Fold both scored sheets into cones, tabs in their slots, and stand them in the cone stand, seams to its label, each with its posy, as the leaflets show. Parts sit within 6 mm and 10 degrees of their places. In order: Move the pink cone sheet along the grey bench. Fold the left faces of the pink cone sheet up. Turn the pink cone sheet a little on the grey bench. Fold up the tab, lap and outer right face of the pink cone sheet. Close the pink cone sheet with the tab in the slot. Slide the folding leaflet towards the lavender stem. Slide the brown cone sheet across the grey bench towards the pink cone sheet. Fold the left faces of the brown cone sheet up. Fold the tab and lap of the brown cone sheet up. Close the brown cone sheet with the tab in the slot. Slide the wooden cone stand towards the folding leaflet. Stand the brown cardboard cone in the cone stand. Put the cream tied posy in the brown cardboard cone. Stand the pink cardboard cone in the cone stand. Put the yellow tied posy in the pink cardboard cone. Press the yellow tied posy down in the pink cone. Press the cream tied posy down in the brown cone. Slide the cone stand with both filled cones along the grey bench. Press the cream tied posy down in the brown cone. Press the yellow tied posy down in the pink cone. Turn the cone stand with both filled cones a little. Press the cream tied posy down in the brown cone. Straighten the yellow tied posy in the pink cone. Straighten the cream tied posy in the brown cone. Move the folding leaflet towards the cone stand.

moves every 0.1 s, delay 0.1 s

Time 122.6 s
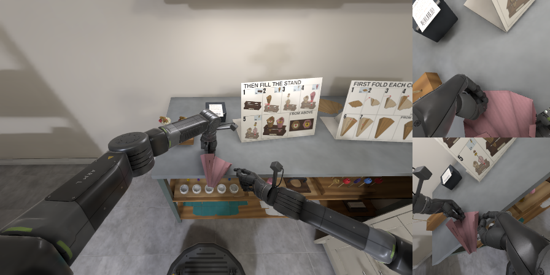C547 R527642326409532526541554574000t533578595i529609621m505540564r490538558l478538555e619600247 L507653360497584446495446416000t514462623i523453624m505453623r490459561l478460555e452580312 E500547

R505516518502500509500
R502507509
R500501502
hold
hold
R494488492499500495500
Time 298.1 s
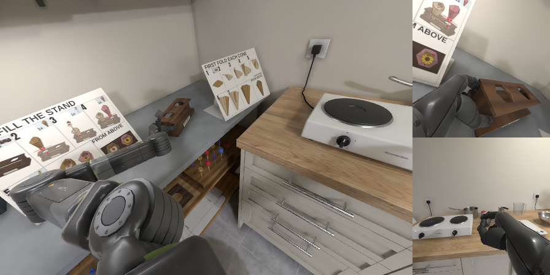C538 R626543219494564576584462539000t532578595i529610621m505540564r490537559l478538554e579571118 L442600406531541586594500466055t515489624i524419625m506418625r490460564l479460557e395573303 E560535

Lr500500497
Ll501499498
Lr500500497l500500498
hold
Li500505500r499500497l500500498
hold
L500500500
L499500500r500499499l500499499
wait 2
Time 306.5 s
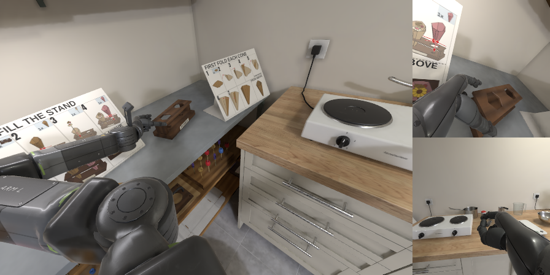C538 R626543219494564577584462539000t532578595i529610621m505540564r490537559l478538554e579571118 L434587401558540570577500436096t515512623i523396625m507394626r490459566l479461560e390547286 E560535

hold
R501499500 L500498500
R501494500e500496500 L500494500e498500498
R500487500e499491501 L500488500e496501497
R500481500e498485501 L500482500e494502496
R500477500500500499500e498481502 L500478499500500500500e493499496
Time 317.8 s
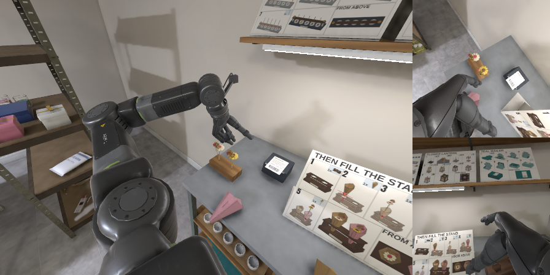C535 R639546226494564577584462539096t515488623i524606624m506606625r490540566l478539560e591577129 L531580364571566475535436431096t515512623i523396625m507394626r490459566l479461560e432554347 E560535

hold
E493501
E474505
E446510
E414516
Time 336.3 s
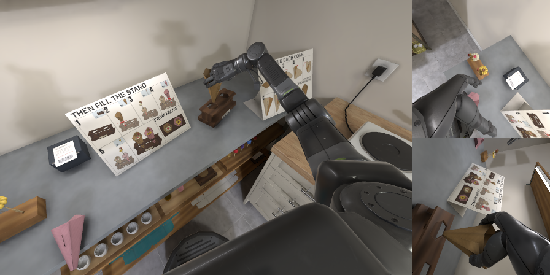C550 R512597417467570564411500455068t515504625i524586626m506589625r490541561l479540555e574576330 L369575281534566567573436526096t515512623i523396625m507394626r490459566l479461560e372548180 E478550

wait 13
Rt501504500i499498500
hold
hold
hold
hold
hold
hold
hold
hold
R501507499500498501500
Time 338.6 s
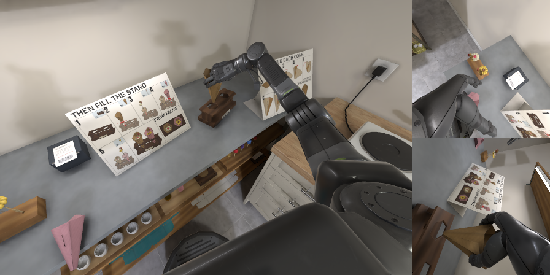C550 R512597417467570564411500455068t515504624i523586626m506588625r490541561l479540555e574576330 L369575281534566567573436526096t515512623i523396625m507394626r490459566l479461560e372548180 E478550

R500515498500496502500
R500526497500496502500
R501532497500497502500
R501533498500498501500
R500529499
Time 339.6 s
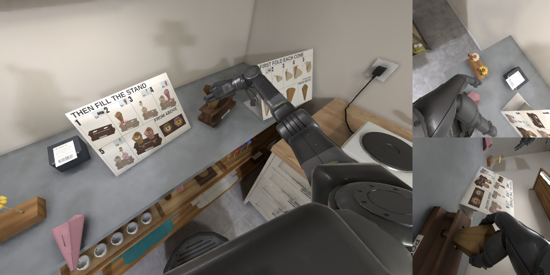C550 R512619416462569562414497450068t515504624i523586625m506588625r490541561l479540555e570584328 L369575281534566567573436526096t515512623i523396625m507394626r490459566l479461560e372548180 E478550

R501505500
R501502500
R501501500
R502501501500498499500
R502500501500495499500t500503500
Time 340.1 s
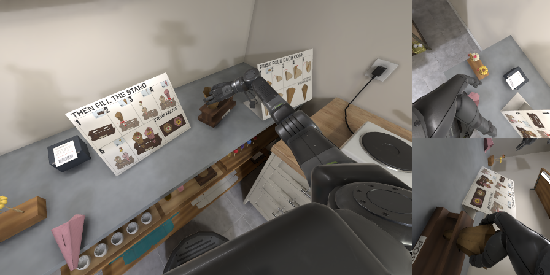C550 R512621416462569561414498449068t514504624i523586625m506588625r490541561l479540555e569584328 L369575281534566567573436526096t515512623i523396625m507394626r490459566l479461560e372548180 E478550

Rt500501500i500499500m500499500
Rt500499500i500501500m500501500
Rt500498500i500502500m500502500
Rt500498500i500502500m500502500
R500499500t500497500i500503500m500503500
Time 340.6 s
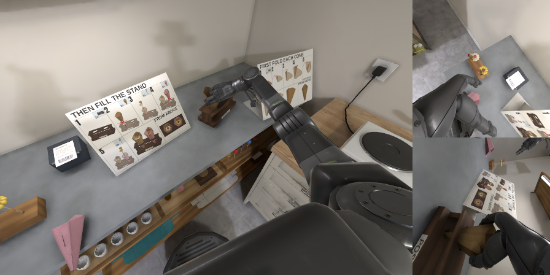C550 R512621416460569560416498446071t515503624i523588625m506590625r490541561l479540555e567583329 L369575281534566567573436526096t515512623i523396625m507394626r490459566l479461560e372548180 E478550

Rt500493500i500509500m500507500r500500502l500500502
Rt500492500i500511500m500508500r500499503
Rm500506500
Rr500500502l500500502
Rr500500502
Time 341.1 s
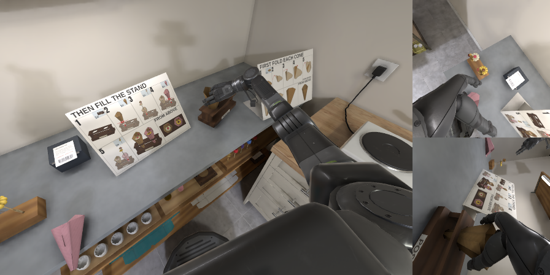C550 R512621416460569560416498446091t514494624i523599625m506599626r491540566l478540559e567583329 L369575281534566567573436526096t515512623i523396625m507394626r490459566l479461560e372548180 E478550

hold
Rl500499501
Rl501499501
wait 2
R506497493
R510494485
R514486478e536507485
R515477475
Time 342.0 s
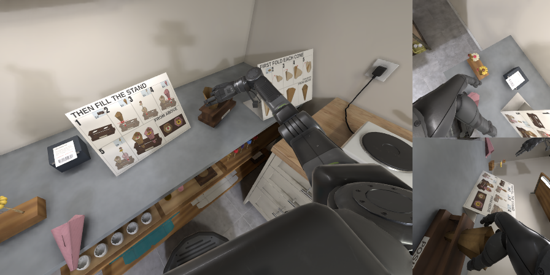C550 R515619411460569560416499446091t514494624i523599625m506599626r491540566l479539560e575585325 L369575281534566567573436526096t515512623i523396625m507394626r490459566l479461560e372548180 E478550

R512471480
R507472488
R502481495
R501492499
hold
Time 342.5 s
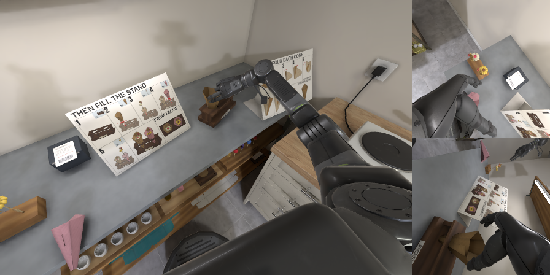C550 R518608405460569560416498446091t514494624i523599625m506599626r491540566l479539560e584584322 L369575281534566567573436526096t515512623i523396625m507394626r490459566l479461560e371548180 E478550

hold
hold
hold
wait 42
R498500492496506497500
R495501485492511494500
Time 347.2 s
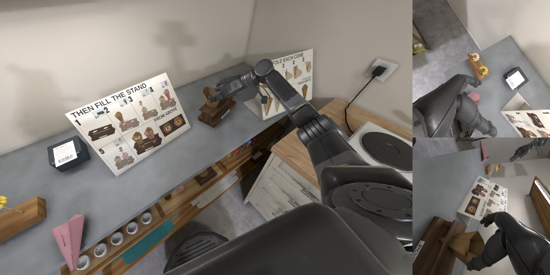C550 R517609405462571560415498448091t514494624i523599625m506599626r491540566l479539560e585584322 L369575281534566567573436526096t515512623i523396625m507394626r490459566l479461560e371548180 E478550

R493502481490514493500
R493502481490515493500
R493502482491515493500
R493502482491516494500
R494502482491517495500
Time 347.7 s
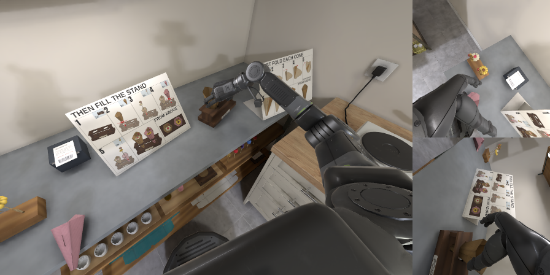C550 R514611395487584553404503472091t514494624i523599625m506599626r491540566l479539560e589582320 L369575281534566567573436526096t515512623i523396625m507394626r490459566l479461560e371548180 E478550

R494503482492517495500e505494500
R494503482493517496500
R493503482494518496500
R494503482495519497500
R494503482496519498500
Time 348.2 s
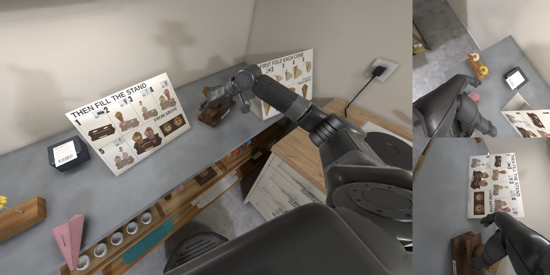C550 R512613386508590544400508502091t514494624i523599625m506599626r491540566l479539560e591581320 L369575281534566567573436526096t515512623i523396625m507394626r490459566l479461560e371548180 E478550

R494503482497519500500
R494504482497519501500
R495504482498519503500
R495503482499519504500
R495503481500519506500
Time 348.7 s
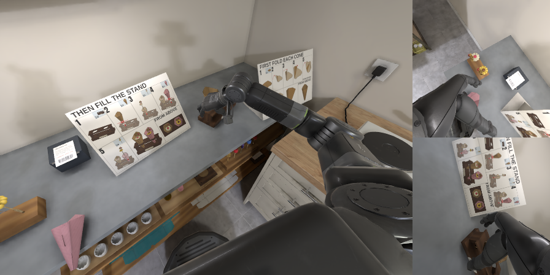C550 R509615376519592535406506534091t514494624i523599625m506599626r491540566l479539560e591584318 L369575281534566567573436526096t515512623i523396625m507394626r490459566l479461560e372548180 E478550

R496503482500518507500
R496504482501517508500
R496504482501516509500
R497504482501515511500
R497504482501514513500
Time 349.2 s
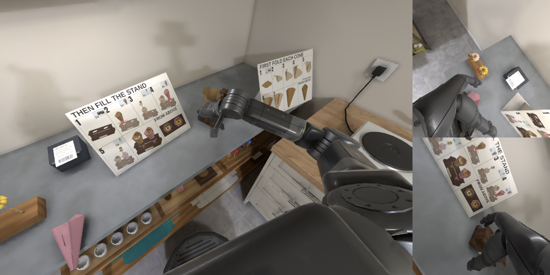C550 R506617367515594532420492560091t514494624i523599625m506599626r491540566l479539560e591590314 L369575281534566567573436526096t515512623i523396625m507394626r490459566l479461560e372548180 E478550

R498504481501512515500
R498503481500511516500
R498504482499510516500
R498504482499508517500
R498504482498506518500
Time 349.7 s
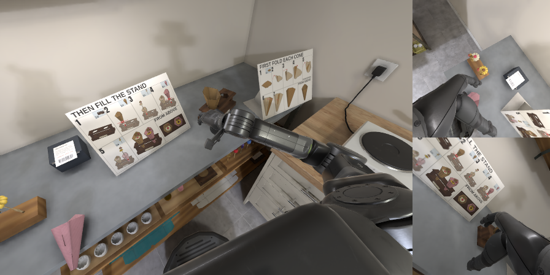C550 R504619358494595531438472574091t514494624i523599625m506599626r491540566l479539560e596597304 L369575281534566567573436525096t515512623i523396625m507394626r490459566l479461560e371548180 E478550

R498504482497505518500e515506478
R498505483496504518500
R499505483495503518500
R499505483494502518500
R498505484493502518500
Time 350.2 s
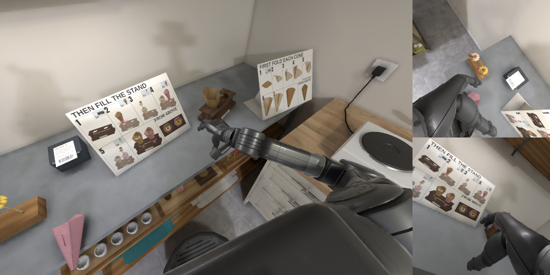C550 R502621348466591526454461580091t514494624i523599625m506599626r491540566l479539560e603600292 L369575282534566567573436525096t515512623i523396625m507394626r490459566l479461560e371548180 E478550

R498505483492501518500
R498505483492500517500
R498505484491499516500
R497506484490498516500
R497506485489498516500
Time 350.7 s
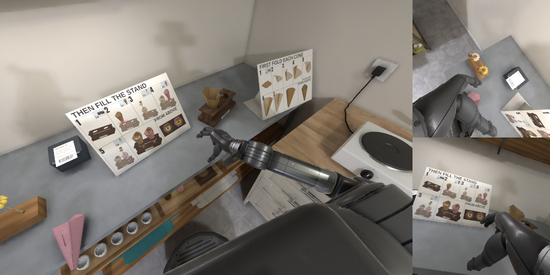C550 R499623339440579513466461586091t514494624i523599625m506599626r491540566l479539560e608602281 L369575282534566567573436525096t515512623i523396625m507394626r490459566l479461560e371548181 E478550

R497506485490498515500
R499504491493499510500
R500502497497499504500
hold
hold
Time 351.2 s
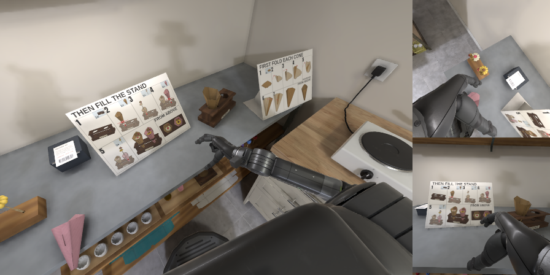C550 R498625334429571504470465589091t514494624i523599625m506599626r491540566l479539560e610602277 L369575282534566567573436525096t515512623i523396625m507394626r490459566l479461560e371548181 E478550

hold
hold
hold
R500500502
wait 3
B500500501
B500502505
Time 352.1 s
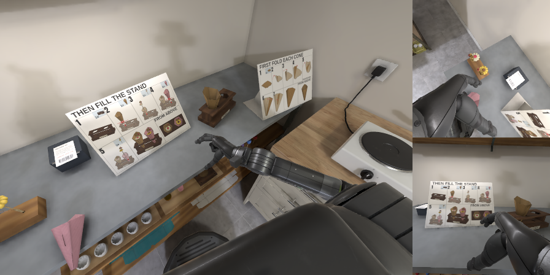C550 R498625335429571504470465589091t514494624i523599625m506599626r491540566l479539560e610602277 L369575282534566567573436525096t515512623i523396625m507394626r490459566l479461560e371548181 E478550

B500505514
B500510526
B499515538
B499518548
B498521557
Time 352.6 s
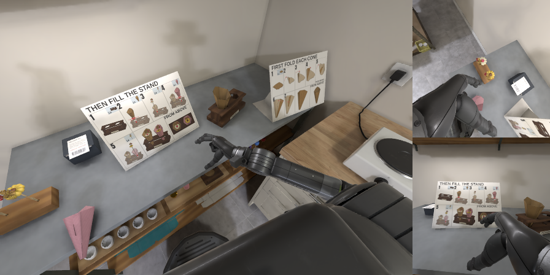C550 R497625334429571504470465589091t514494624i523599625m506599626r491540566l479539560e607602278 L369575281534566567573437526096t515512623i523396625m507394626r490459566l479461560e371548177 E478550

B498525565
B498527571
B498528574
B497529576
B497529577
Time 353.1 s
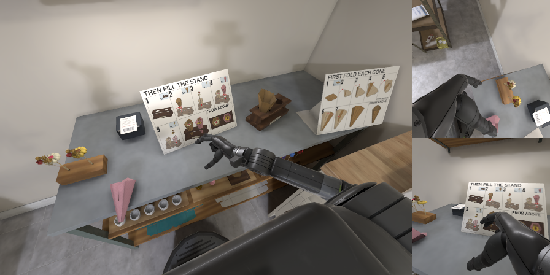C550 R498625335429571504470465589091t514494624i523599625m506599626r491540566l479539560e607602279 L369575281534566567573436526096t515512623i523396625m507394626r490459566l479461560e372548176 E478550

B497528576
B498527572
B498526566
B498522557
B499519550
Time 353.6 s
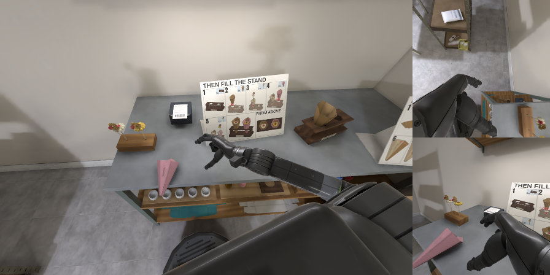C550 R498625335430571504470465589091t514494624i523599625m506599626r491540566l479539560e608602279 L369575282534566567573436525096t515512623i523396625m507394626r490459566l479461560e372548177 E478550

B499515540
B499511529
B500506517
B501502508
B502500508
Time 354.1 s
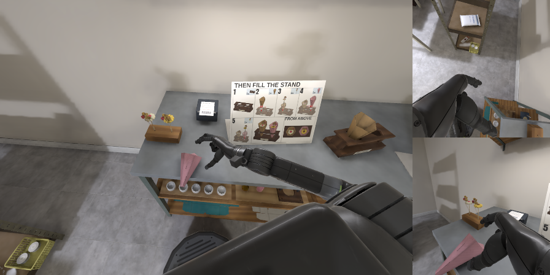C550 R498625335430571504470465589091t514494624i523599625m506599626r491540566l479539560e610602278 L369575282534566567573436525096t515512623i523396625m507394626r490459566l479461560e372548181 E478550

B504501517
B507502531
B510502542
B512503552
B514504560
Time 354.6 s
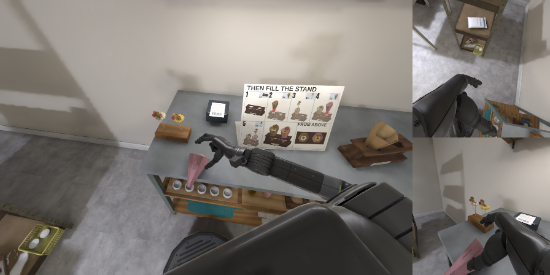C550 R497625335429571504470465589091t514494624i523599625m506599626r491540566l479539560e608602280 L369575282534566567573436525096t515512623i523396625m507394626r490459566l479461560e372548179 E478550

B515504566
B516504572
B517505575
B518505578
B518505576
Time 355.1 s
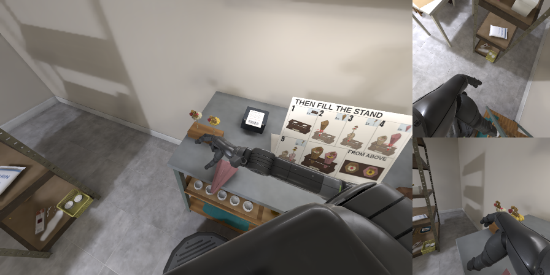C550 R497625335429571504470465589091t514494624i523599625m506599626r491540566l479539560e607602281 L369575281534566567573436525096t515512623i523396625m507394626r490459566l479461560e372548178 E478550

B517505575
B516504570
B514504563
B513503555
B511503547
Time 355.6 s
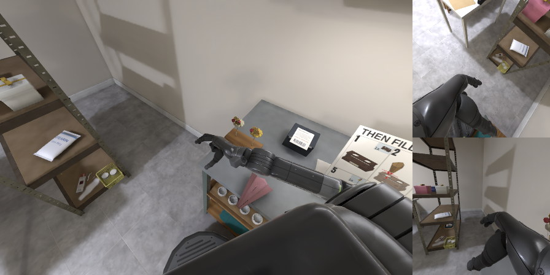C550 R498625335429571504470465589091t514494624i523599625m506599626r491540566l479539560e608602279 L369575281534566567573436525096t515512623i523396625m507394626r490459566l479461560e372548178 E478550

B508502536
B506501525
B503500514
hold
hold
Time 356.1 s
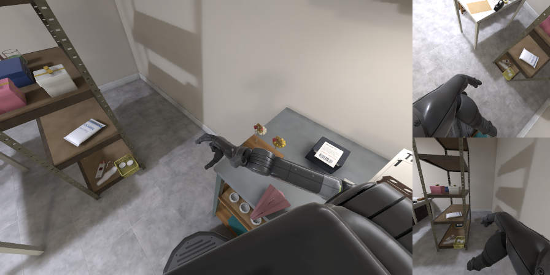C550 R498625335430571504470465589091t514494624i523599625m506599626r491540566l479539560e610602276 L369575281534566567573436525096t515512623i523396625m507394626r490459566l479461560e372548180 E478550

hold
hold
hold
hold
hold
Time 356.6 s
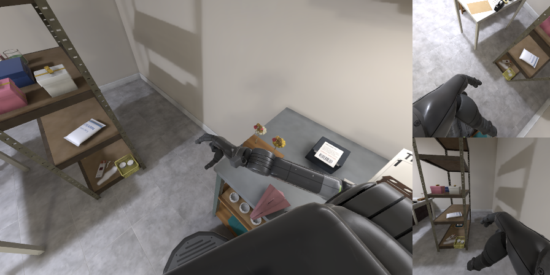C550 R498625335429571504470465589091t514494624i523599625m506599626r491540566l479539560e610602277 L369575282534566567573436525096t515512623i523396625m507394626r490459566l479461560e371548181 E478550

hold
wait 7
R504496505501496494500t501507500i500495500m500495500
R507492508502492488500t501512500i500489500m500489500
R508490512504489485500t500512500i501489500m500489500
R506491513504487487500t500512500i501489500m500488500
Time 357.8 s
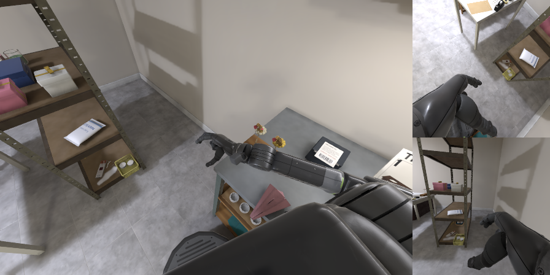C550 R499623336437578501460467585073t515503624i523591626m506591626r491540566l479539560e613592288 L369575282534566567573436525096t515512623i523396625m507394626r490459566l479461560e371548181 E478550

R505491514505485491500t500513500i500489500m500488500
R503490513505483494500t500512500i500489500m500488500
R503491514506482496500t500510500i500488500m500488500
R503491514506483498500t500509500i500488500m500489500
R505491514506484499500t500508500i500494500m500494500
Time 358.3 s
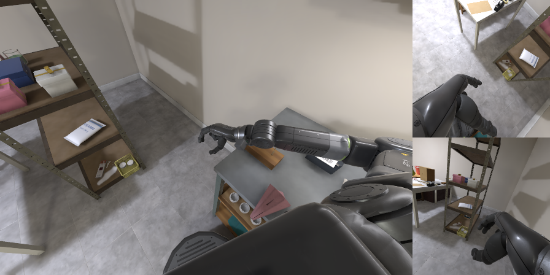C550 R502619343449586493434466567038t515520624i524573626m506573626r491540566l479539560e614574301 L369575282534566567573436526096t515512623i523396625m507394626r490459566l479461560e371548180 E478550

R507491514505485500500t500503500i500496500m500497500e498491507
R509490514505485500500t500499500m500499500e497501503
R511488514505483501500t500503499i500496499m500497499r500500499l500500499
R514486515506481501500t500502500i500499500m500499500r499500500l499500500
R517485516506481501500l499500500
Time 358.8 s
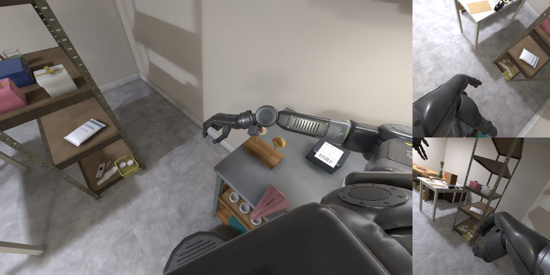C550 R507614350452587488418461543026t515526624i524566625m506567625r491540565l479539559e612574303 L369575282534566567573436525096t515512623i523396625m507394626r490459566l479461560e371548180 E478550

R519484514505481500500m500501500r500500501l500500501
R521483513505482500500l501500500
R521482512506482500500
R520482510507482499500
R520482509507482499500
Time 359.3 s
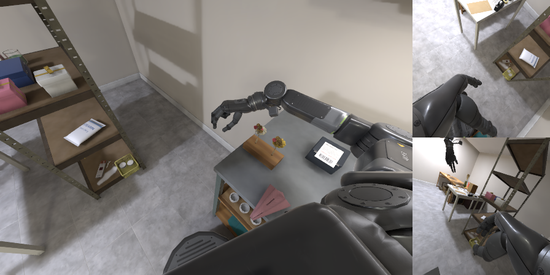C550 R517606356457588482410458511026t515526624i524567626m506567625r490540566l479539560e608576307 L369575281534566567573436526096t515512623i523396625m507394626r490459566l479461560e371548180 E478550

R521482507506482499500
R522483505506482499500
R523484504507482499500
R524486503507482498500
R526489503506482498500e493490510
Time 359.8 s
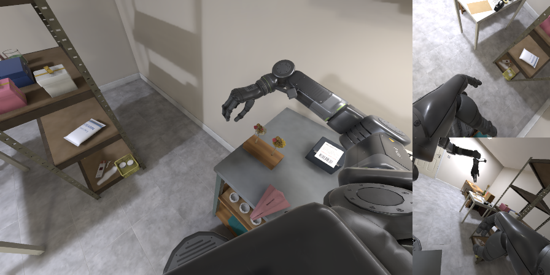C550 R528598358464591481411460477026t515526624i524567626m506567625r490540566l479539560e604574312 L369575281534566567573436526096t515512623i523396625m507394626r490459566l479461560e371548180 E478550

R528491502506482497500e494488510
R531494502506482496500e495488509
R532497502505482496500
R535499502505482497500
R535503502505482500500
